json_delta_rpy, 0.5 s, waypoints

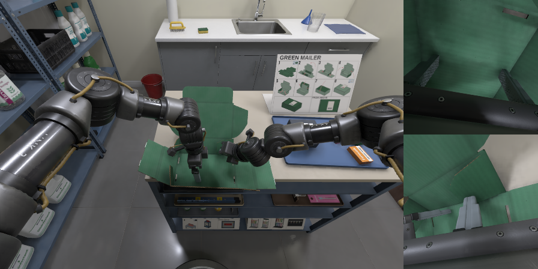R 572 -88 914, 54 40 -74, -4 -86 -50, 0. L 512 11 896, 0 -11 -99, 100 -5 0, 109. Base. Head 0 48. Camera 125 0 1522, 67 0 -74, 0 -100 0

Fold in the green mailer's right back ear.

{"right": {"position": {"x": -29.0, "y": -64.1, "z": 23.4}, "rotation": {"roll": 3.4, "pitch": 12.7, "yaw": 8.3}}, "left": {"position": {"x": -0.8, "y": 0.0, "z": -12.9}, "rotation": {"roll": -0.3, "pitch": 0.3, "yaw": -0.2}, "grip": 1.00}}
